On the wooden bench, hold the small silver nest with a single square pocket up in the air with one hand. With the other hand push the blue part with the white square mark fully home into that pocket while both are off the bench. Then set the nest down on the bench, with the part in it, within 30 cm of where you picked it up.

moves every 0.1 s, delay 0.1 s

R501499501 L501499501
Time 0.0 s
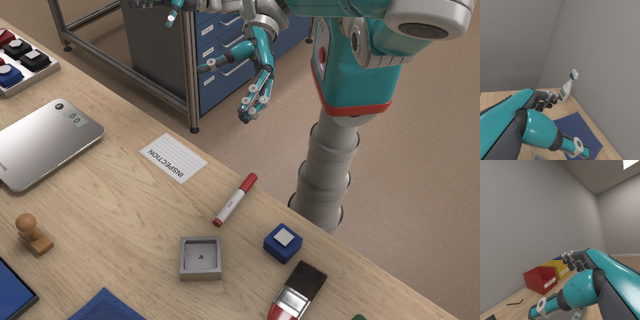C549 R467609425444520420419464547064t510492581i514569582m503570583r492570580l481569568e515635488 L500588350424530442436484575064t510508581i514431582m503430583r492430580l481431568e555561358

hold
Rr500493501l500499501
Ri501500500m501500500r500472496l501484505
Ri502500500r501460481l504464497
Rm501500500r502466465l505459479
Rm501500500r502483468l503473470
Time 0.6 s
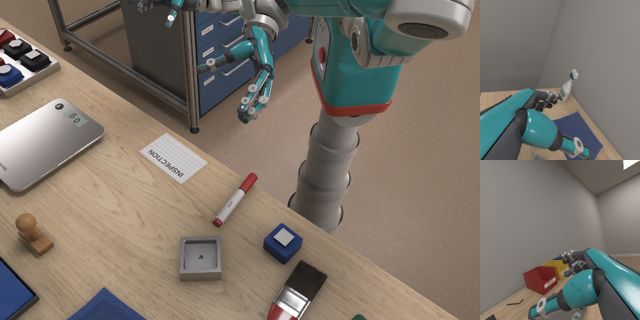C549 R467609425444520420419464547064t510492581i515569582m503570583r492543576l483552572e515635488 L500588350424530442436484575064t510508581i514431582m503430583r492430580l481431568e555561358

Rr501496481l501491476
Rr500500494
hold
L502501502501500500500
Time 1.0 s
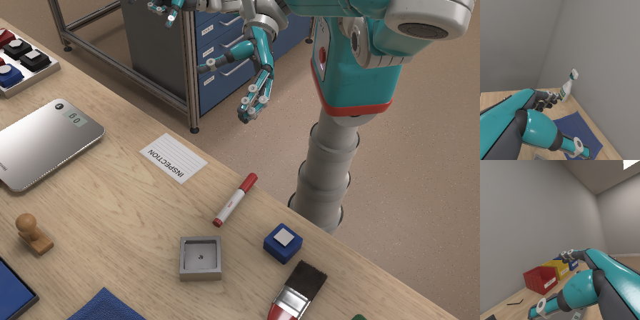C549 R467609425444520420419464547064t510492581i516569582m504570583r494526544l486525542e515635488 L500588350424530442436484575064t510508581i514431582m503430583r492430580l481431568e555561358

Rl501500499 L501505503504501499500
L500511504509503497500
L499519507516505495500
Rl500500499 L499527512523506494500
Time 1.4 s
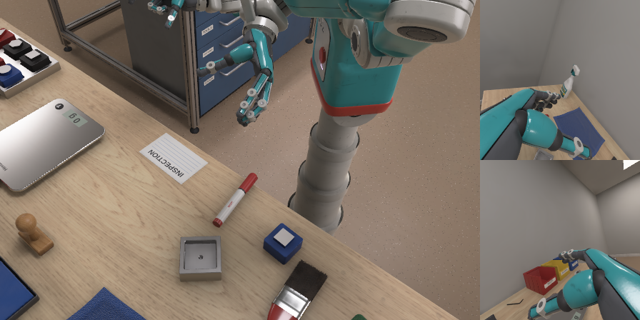C549 R467609425444520420419464547064t510492581i516569582m504570583r493527544l486525541e515635488 L500591350424535446437481575064t510508581i514431582m503430583r492430580l481431568e555562357

L498533519530508493500e499512490
L498535527536511493500e501515488
L499534537543513494500e502520486
L500529548549514496500
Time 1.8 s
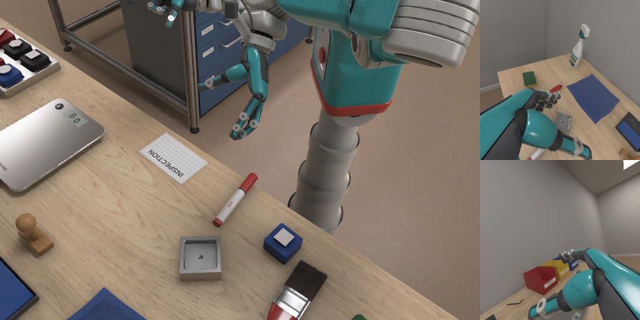C549 R467609425444520420419464547064t510492581i516569582m504570583r493527544l486525540e515635488 L499605359424560475443456569064t510508581i514431582m503430583r492430580l481431568e555568352

L501518557555515499500
Rl500501500 L501502562560514503500
L501482562565511507500
L500460554569507511500
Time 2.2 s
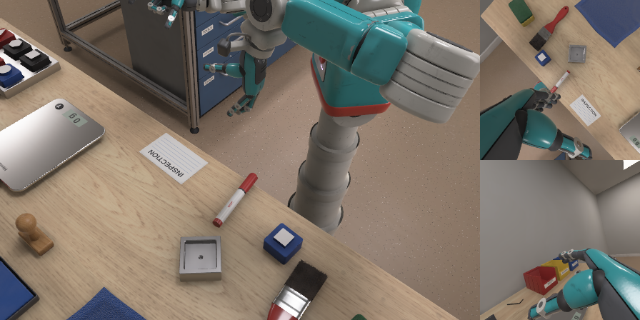C549 R467609425444520420419464547064t510492581i516569582m504570583r493527544l486525540e515635488 L499611386427549547454413519064t510508581i514431582m503430583r492430580l481431568e558584344

Rl500500499 L499441537572501514500
L497427512574495515500
L496423483575488514500
L496430452575481511500e513548503
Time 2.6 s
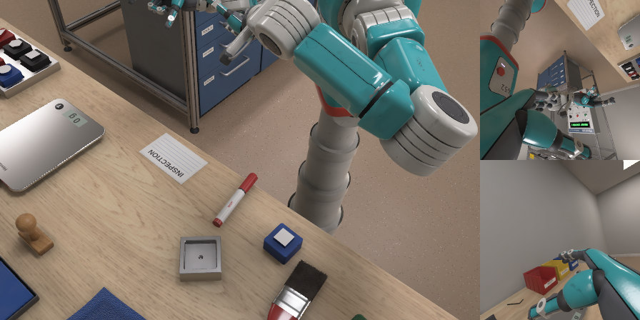C549 R467609425444520420419464547064t510492581i516569582m504570583r493527544l486525539e515635488 L497584397423471558472435430064t510508581i514430582m503430583r492430580l481431568e562602341

L498447426575476506500e516546508
L500473407573473498500e515546513
L504504403570475490500
L507534415568482484500e514547523
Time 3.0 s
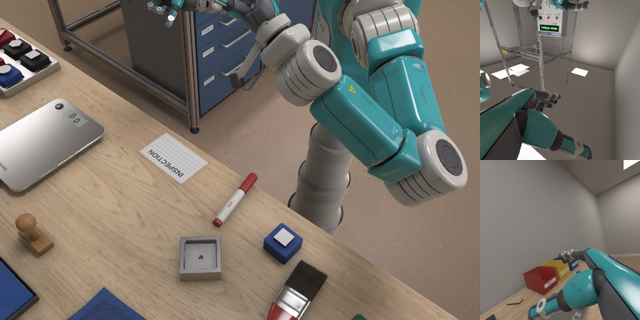C549 R467609425444520420419464547064t510492581i516569582m504570583r493527544l486525539e515635488 L495565368418444487502520402064t510508581i514430582m503430583r492430580l481431568e567616344

L508558439565491479500e512546529
R501500502 L509573464560498477500e510543534
L512582478557500475500e511537536
L518587482556497474500e513529536
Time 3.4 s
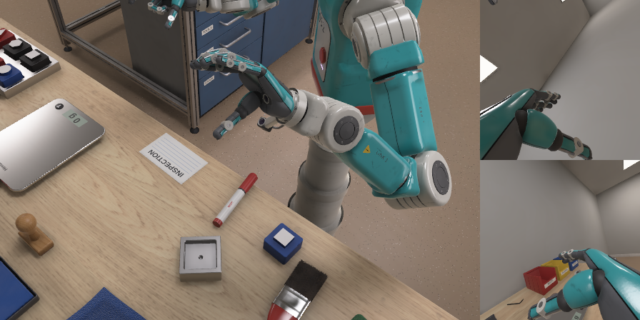C549 R467609425444520420419464547064t510492581i516569582m504570583r493527544l486525539e515635488 L497588339416506446533585459064t510508581i514430582m503430583r492430580l481431568e573635356

L527587485553493473500e514522534
L534582492549490474500e513516532
L538574501545489477500e512512530
L539564509540490479500e511508528
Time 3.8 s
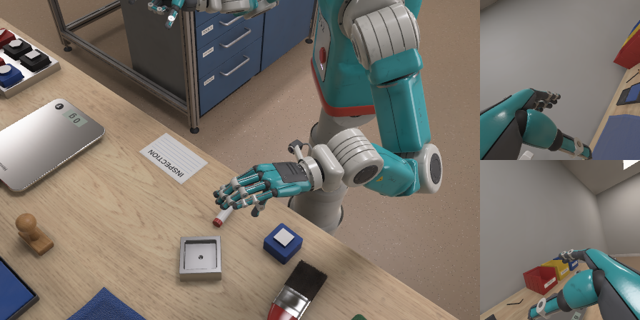C549 R467609425444520420419464547064t510492581i516569582m504570583r493527544l486525539e515635488 L510630334439575476567566535064t510508581i514430582m503430583r492430580l481431568e581646374

L537554515536491482500e510505524
L533543518531492485500e508503521
L529533518525493488500e506502517
L524524516520495490500e505501513
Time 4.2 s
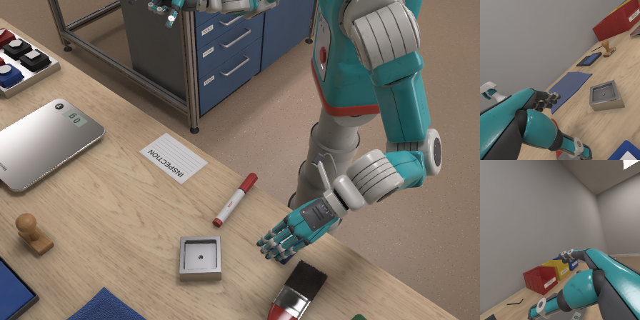C549 R467609425444520420419464547064t510492581i516569582m504570583r493527544l486525539e515635488 L524651340458591509571526565064t510508581i514430582m503430583r492430580l481431568e584648382

L518516512514496493500e503501509
L510508508508498496500e501500505
L505503504503499498500
hold
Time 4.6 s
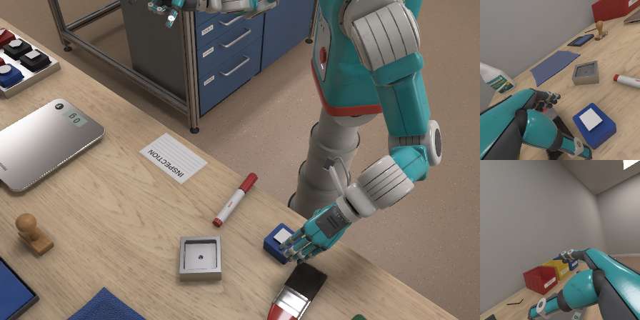C549 R467609425444520420419464547064t510492581i516569582m504570583r493527544l486525539e515635488 L531659345467591527569503572064t510508581i514430582m503430583r492430580l481431568e586648387

L501499501500500500500
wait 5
L502499501
hold
hold
hold
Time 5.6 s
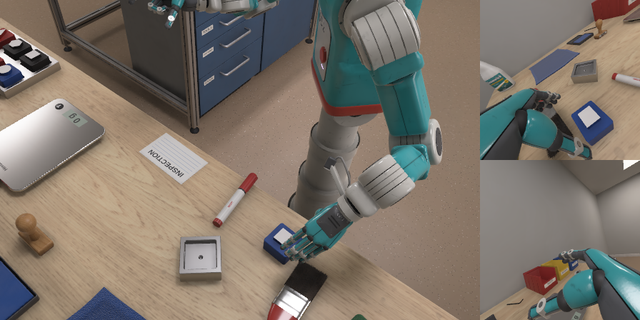C549 R467609425444520420419464547064t510492581i516569582m504570583r493527544l486525539e515635488 L532659345468591527569503572064t510508581i514430582m503430583r492430580l481431568e586648387

hold
Lr500503501
Li501500500m501500500r500518499l501510504
Lr501539485l503531501
Li502500500m501500500r502539468l505542485
Li501500500m501500500r501524465l504532469
Ll501513471
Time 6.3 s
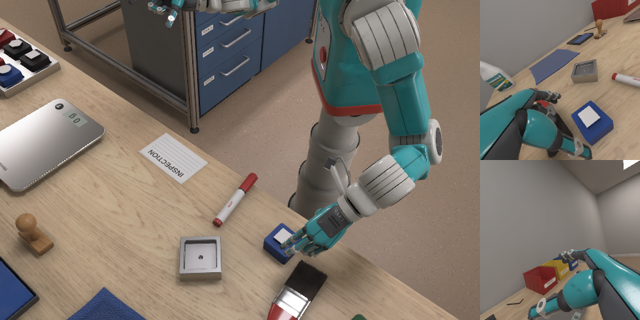C549 R467609425444520420419464547064t510492581i516569582m504570583r493527544l486525539e515635488 L532659345468591527569503572064t510508581i515431582m504430583r493472559l485469563e586648387

Ll500501484
Ll500499497
L500501502l500500499
L498506503
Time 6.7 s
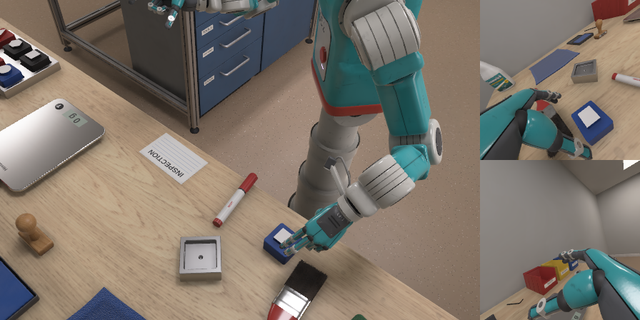C549 R467609425444520420419464547064t510492581i516569582m504570583r493527544l486525539e515635488 L532659345468591527569503572064t510508581i516431582m504430583r493474544l486475540e586648387

L496511505l500500499
L494517506
L493519507e500502507
L494519507e504499503
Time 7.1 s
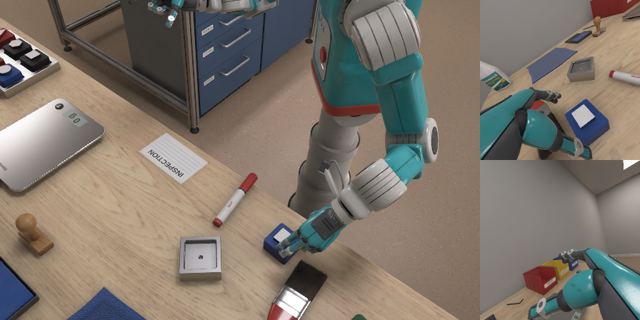C549 R467609425444520420419464547064t510492581i516569582m504570583r493527544l486525539e515635488 L529665347468591527569503573064t510508581i516431582m504430583r493474544l486475540e585649390

L495517506e505498501
L496514505e503498500
L497509503t500493501i500507501m500505500e502498499
L499505502e503498498
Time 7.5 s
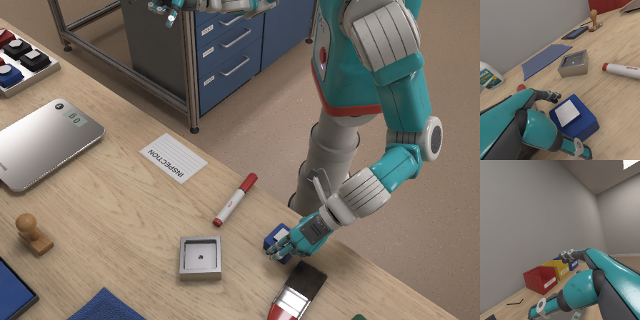C549 R467609425444520420419464547064t510492581i516569582m504570583r493527544l486525539e515635488 L527671349468591527569503572064t510508581i516431582m504430583r493474544l486475540e587648391

Lt500494500i500506500m500505500e503498497
L501500501t500496500i500504500m500505500
Lt500495500i500504500m500505500
Lt500495500i500504500m500505500
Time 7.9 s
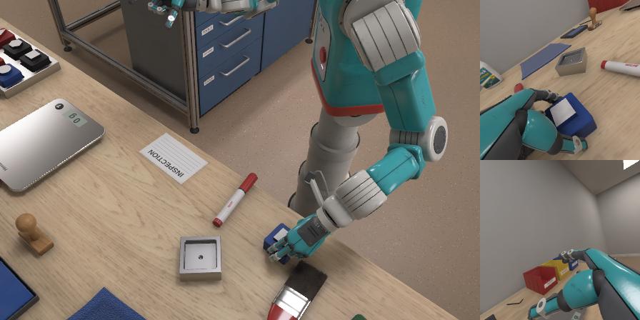C549 R467609425444520420419464547064t510492581i516569582m504570583r493527544l486525539e515635488 L527672350468591527569503572052t510500582i516439583m504437583r493474544l486475540e588647390

Lt500495500i500504500m500505500
Lt500501500i500499500m500505500
Lt500498500i500501500m500501500
Lt500490500i500504500m500503500r500500499l500500499
Lt501482499i500507500m500505499r500500498l501500498
Lt501480498i499508500m500508499
Lt501482499r500500498
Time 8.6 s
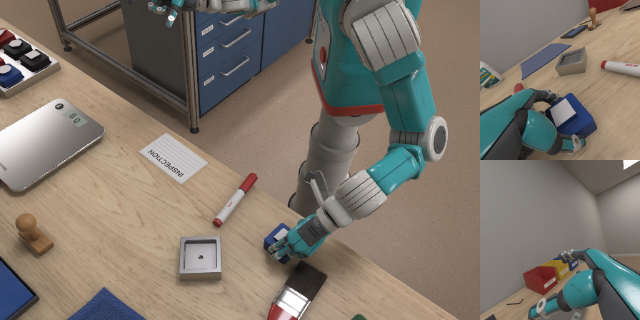C549 R467609425444520420419464547064t510492581i516569582m504570583r493527544l486525539e515635488 L527672350468591527569503573046t510497582i516441583m504441583r494474542l486475538e588647390

Lt501482498i499510500m500509499r500500498l501500498
R502502499502499499500 L501494501e504497495
R504506497504497498500 L501487501r500500498e508493490
R505512494507494497500 L501478501e512489484
R506518491510492495500 L501471501r500500498l500500498e512488481
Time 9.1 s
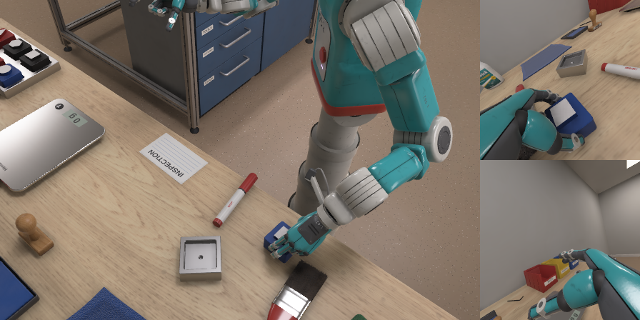C549 R468611423447525419417464543064t510492581i516569582m504570583r493527544l486525539e515634489 L527669350468591527569502573045t510496582i515441583m504441583r494474540l487475536e591645386

R507521490513490494500 L495466504500501500500e504492479
R508522489513489494500 L488464508500503500500
R507522489513490494500 L476474515500507500500
R507523489514490494500 L465487521500511500500
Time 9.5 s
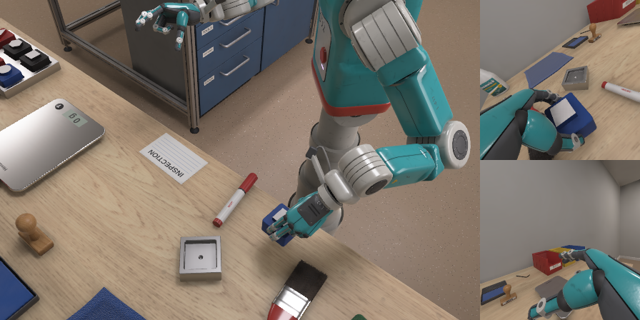C549 R470619419460541418410465527064t510492581i516569582m504570583r493527544l486525539e514633490 L524657351469591528570502571045t510496582i515441583m504441583r494474538l486475535e592642380

R508522488514489494500 L459495525500513501500
R508522488513489494500 L458498526500513501500
R508522488513490494500 L458499526500513500500
R507522488513490494500 L458499526500513500500
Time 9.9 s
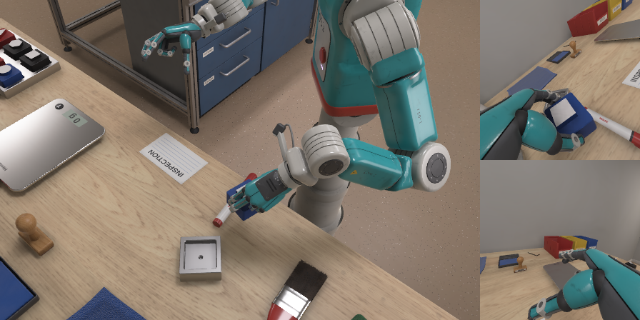C549 R473631413478562424404471504064t510492581i516569582m504570583r493527544l486525539e511630488 L506654362474591534583502556045t510496582i515441583m504441583r494474538l486475534e575645368

R507522488514490494500e491491491 L458500526500513501500
R508523488514490494500e490490490 L459501525500512501500
R508523488513489494500 L467507521500510500500
R508522488513489494500 L476515516500508500500
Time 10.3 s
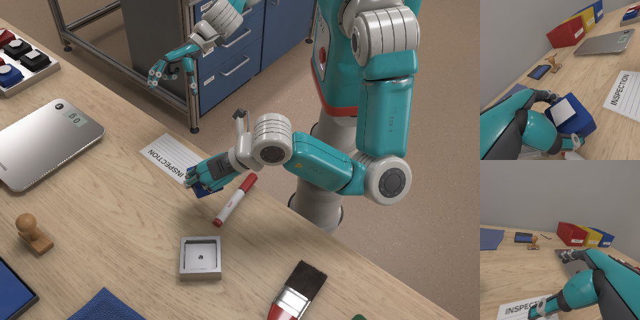C549 R476641408495577436403481484064t510492581i516569582m504570583r493527544l486525539e507627484 L488654372481591538591502541045t510496582i515441583m504441583r494474538l486475534e559646366

R508521488513490494500 L487523510
R508520488512491494500 L496527505500502501500
R507516491509493496500 L500527502
R505511495507495497500 L501524502
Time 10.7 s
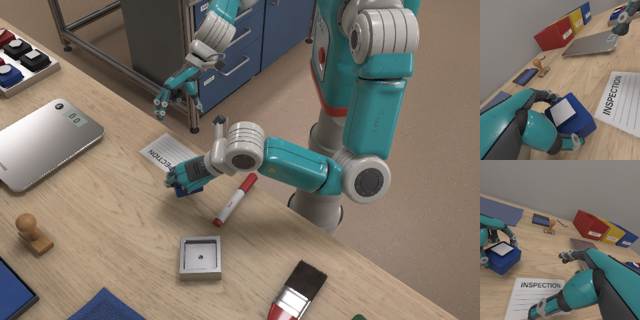C549 R479650403509586450405492470064t510492581i516569582m504570583r493527544l486525539e506625479 L483663376483591539593502535045t510496582i515441583m504441583r494474538l486475534e558647368

R502506498504497498500 L501519502
L501513501
L501507501
L502502501
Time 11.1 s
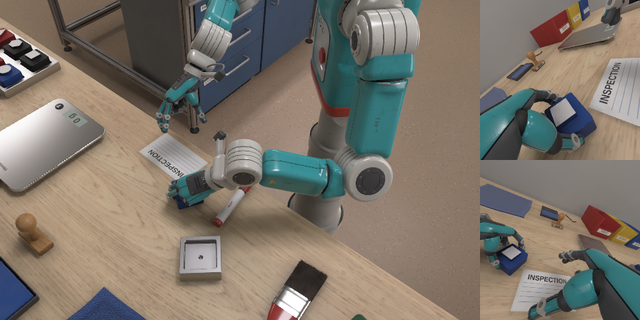C549 R480653401514589456406498465064t510492581i516569582m504570583r493527544l486525539e505625476 L483672376483590539594503535045t510496582i515441583m504441583r494474538l486475534e559649371

R502499501
hold
hold
hold
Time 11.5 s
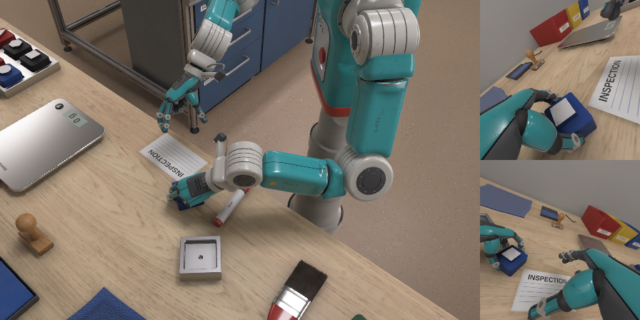C549 R480653401514589456406497465064t510492581i516569582m504570583r493527544l486525539e505625476 L483672376483591539594503535045t510496582i516441583m504441583r494474538l486475534e560649371

hold
R502499502
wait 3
L501500501t501489499i500506500m499506499
Lt500498500i500501500m500501500
L501500501t500502500i500498500m500498500
Lt500504500i500496500m500496500
Lt500508500i500493500m500492500r500500501l500500501
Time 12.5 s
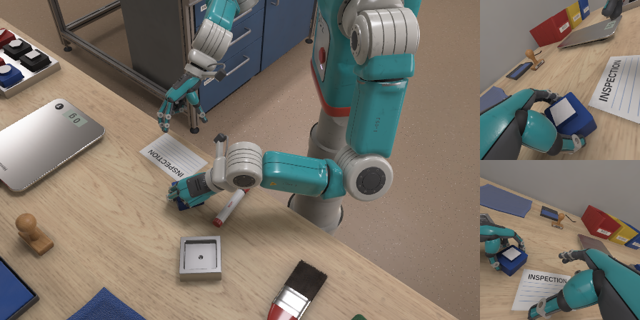C549 R480653402514589456406497465064t510492581i516569582m504570583r493527544l486525539e505625476 L483673376483591539594503535049t510498582i516439583m504439583r494474538l486475534e560649371

L501498501t500510499i500492499m500491500r500500502
L502492498l500500503
L504484494t500503499r500499503
L506475489
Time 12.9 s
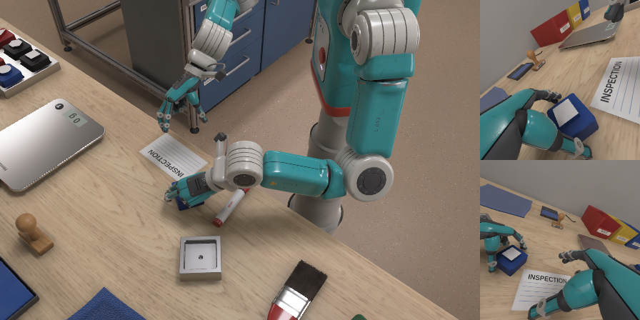C549 R480653402514589456406497465064t510492581i516569582m504570583r493527544l486525539e505625476 L483671375483591539594503535064t510508581i516431582m504430583r494474540l486475536e560648370

L508467484r500500502l500500502
L510463476502500501500
L511462469503499502500r500500501
L512465462504499503500e501485482
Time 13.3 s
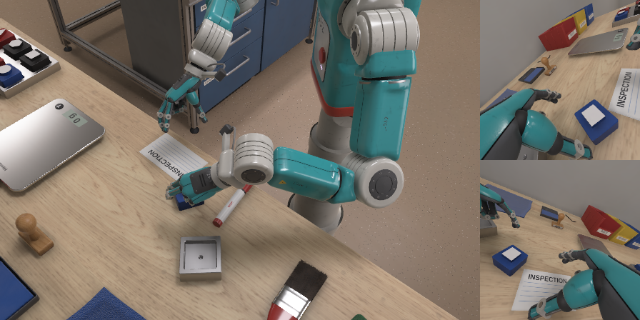C549 R480653402514589456406497465064t510492581i516569582m504570583r493527544l486525539e505625476 L486657366482590540593503536064t510508581i516431582m504430583r494474542l486475539e560644363

L513471458505500504500r500500501e501486485
L515486454506500504500
L515503452505499504500
L514516456505499503500
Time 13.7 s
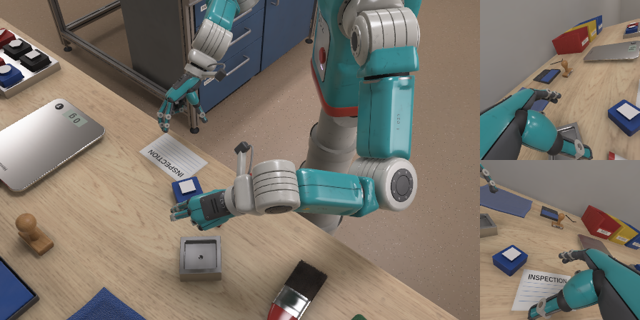C549 R480653402514589456406497465064t510492581i516569582m504570583r493527544l486525539e505625476 L492649344476585548593505537064t510508581i516431582m504430583r494474543l486475539e563638356

L512521464504500502500
L509518475502500502500
L506512485501499502500
L503506494
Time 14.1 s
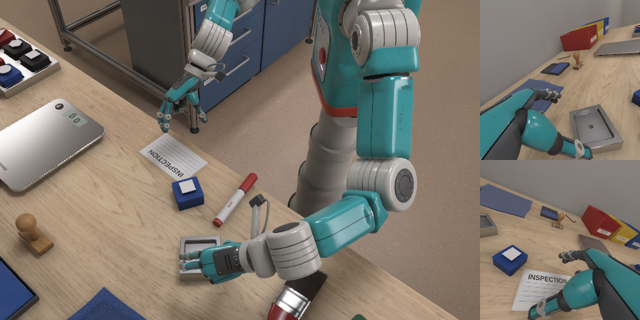C549 R480653401514589456406497465064t510492581i516569582m504570583r493527544l486525539e505625476 L495656333474581552593506537064t510508581i516431582m504430583r494474543l486475539e561637355

hold
hold
L502499501
hold
hold
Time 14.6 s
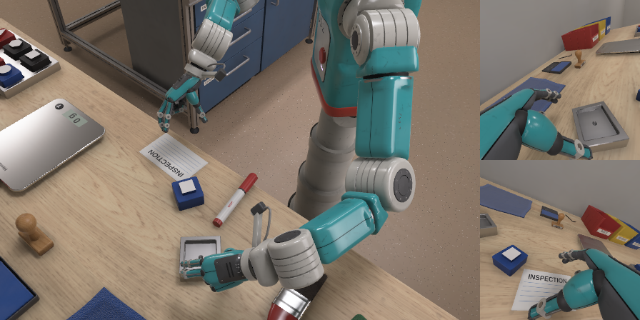C549 R480653402514589456406497465064t510492581i516569582m504570583r493527544l486525539e505625476 L496657332473581552592506538064t510508581i516431582m504430583r494474543l486475539e561637355

L501499502i500499500
Lt500504499i499494498m500497499r499500504l500500501
Lt499511494i499488493m499491495r498494519l500500510
Lt499514491i498486490m499488492r497468532l497485528
Lt499512490i499490492m498488491r497445523l494457525
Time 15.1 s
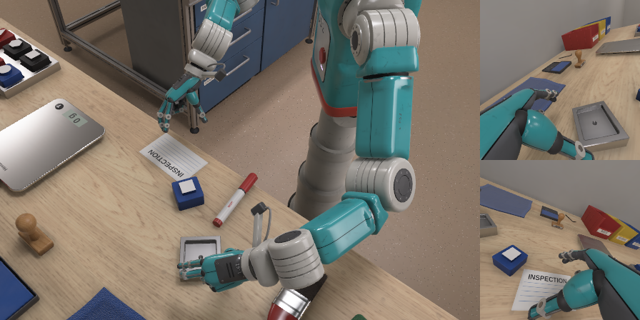C549 R480653402514589456406497465064t510492581i516569582m504570583r493527544l486525539e505625476 L496657332473581552592506538064t510518576i515421578m504423579r492468563l486475551e561637355

Li499492493m499490492r498445506l493444505
Li500495494m499493495r502466493l494457490
Lt501502498i500496495r502488494l499481488
Lr501495497l501494494
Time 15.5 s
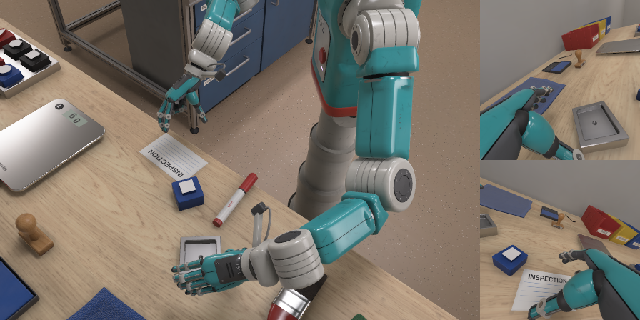C549 R480653402514589456406497465064t510492581i516569582m504570583r493527544l486525539e505625476 L496657332473581552592506538064t509524570i514414572m503413571r491415570l479421559e561637355

Lt501499502i500505503m500505504r501503503l502501501
R501501494 L500504504t500496504i500505504
R501503485 L498511507m500505504
R501506473 L497518510i500501500m500501500
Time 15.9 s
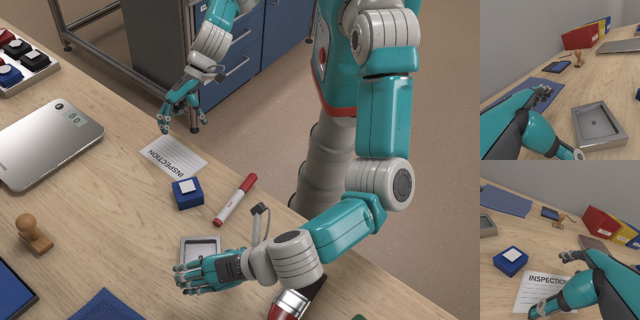C549 R480654400514589456406498465064t510492581i516569582m504570583r493527544l486525539e505625475 L495658333473581552592506538064t510522572i514417574m503416574r492417572l480421558e561637355

R501509463 L496522512500500499500t500491505i500505503m500503501
R503518462e506499458 L496522512t500499501i500500501m500501501
R505526467e509498462 L496520512t500494503i500504503m500503502
R505527478 L497516511t500504498i500498499m500499500l501501502
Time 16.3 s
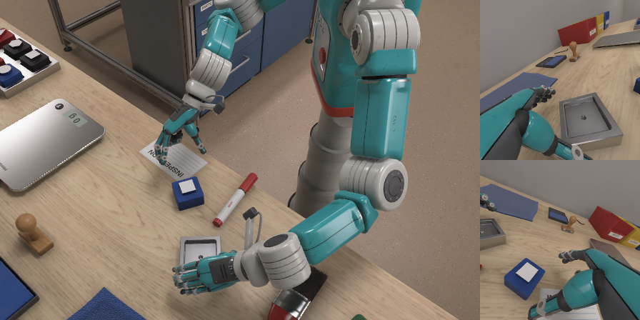C549 R480660385514589457406498465064t510492581i516569582m504570583r493527544l486525539e506625461 L493668337474581552592505538064t510517576i514419576m503419575r492418573l480421558e560640359

R505524486 L498512510t500501500i500505503m500504503r500505503l501502503
R505520492 L499507507t500492505i500512507m500511507r500512507l501509508
R504515494t500505501i500496501m500495500 Lm500512507r500512507l501510508
R503509497t500507501i500493501 Lt500490505i500505502m500510504r500511505l500510507
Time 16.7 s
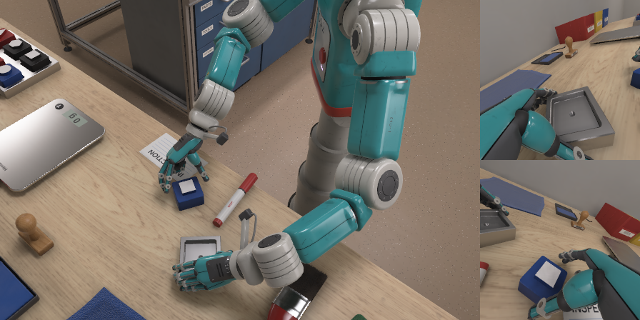C549 R482670378514589456406497465064t510492581i516569582m504570583r493527544l486525539e511628451 L492672340474581552592506538064t510514578i514425580m503425580r492425577l481426564e559642361

R503504499m500495500 Lt500490503i499506502m500501500
R502500501t500505500i500496500m500495500 Lt501474505i498514504m500504500r500501500
Rt500504500i500497500m500495500 Lt502459501i498522504m500509500r501503501
Rt500504500i500497500m500495500 Lt502455498i498526504m500513501r501505501
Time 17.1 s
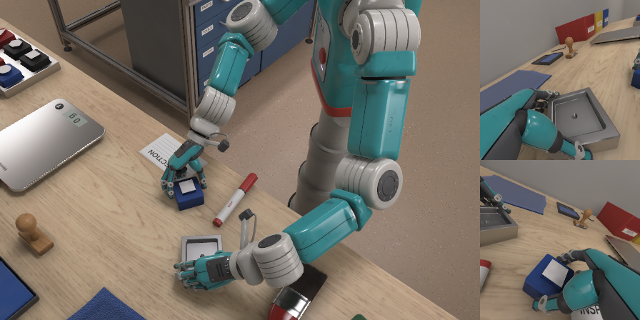C549 R482672377514589456407497465053t510500582i516562583m504563583r493527544l486525539e513628448 L492672339474581552592506538064t510509581i515427581m503428582r491430580l481433569e559642361

Rt500504500i500496500m500495500 L501501502i497526504r501507501
Rt500504500m500495500 Lm500514501
Rt500501500i500501500m500499500 Lt503458497i496526503r502506501
Rt500509500i500498500m500497500r500500499
Rt501516499i499495500m500494499r500500498l501500498
Rt501518499i499492500m500492499
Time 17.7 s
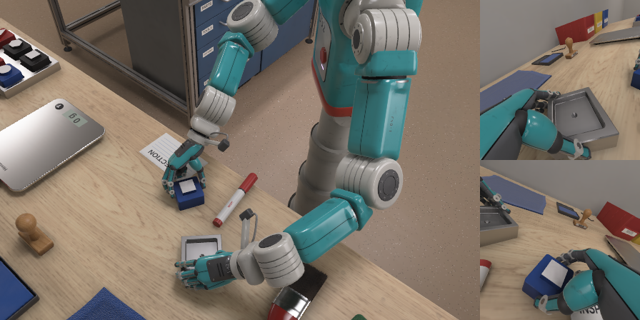C549 R482672377514589456406497465046t510504582i516560583m504559583r493526543l486525538e513628448 L492672339473581552592506538064t509507581i517428581m502428581r491431580l481434569e559642361

Rr500500498 Lt504458498i495527503
Rt501517499i500491500m500490499r500500498l500500498
R501497501 L500499502
R501493502t501517498r500500498 L501496502
R501488502 L501490502
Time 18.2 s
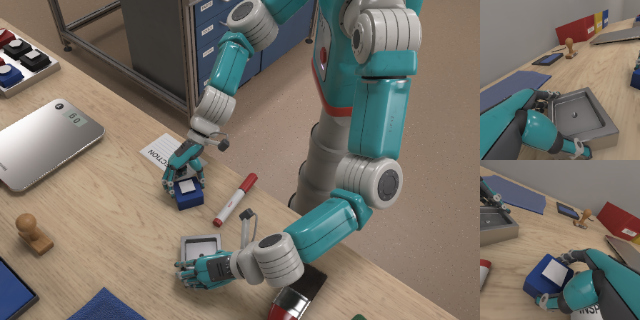C549 R482671377514589456406497465046t510504582i516559583m504559583r493526541l486526536e513628448 L492672340473581552592506538064t511507581i516428581m502428581r491431580l481434569e559642361

R502483502t501518498r500500498l500500498 L501483502i495526503m502515501r504505501
R503481502 L502481501i495520502m502517501r505507501
R502483502 L502483501500500500500t500460493i500510499m500514501r502505501l500502501
R502488502500499500500 L502487501t500462485i502509494m499526499r501508502l501510503
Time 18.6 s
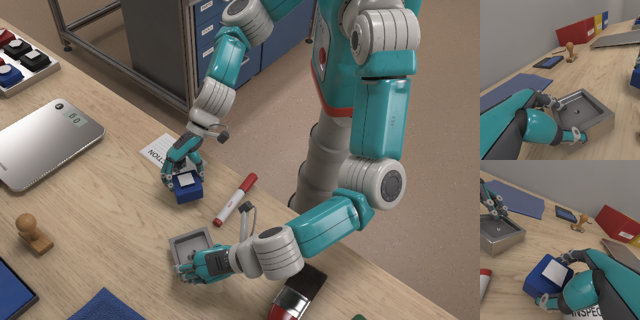C549 R482665377514589456406497465046t510504582i516559583m504559583r494526539l486526535e510626451 L492666340474582552592505538044t514495584i511456585m504426582r491427579l481434569e560641360

R502493502 L502492502
L501496502t500465486m501530499r502511503
Lt499467487i500498499m502531498r504511503
L501498501t497475492i500493502m503524500r504506502
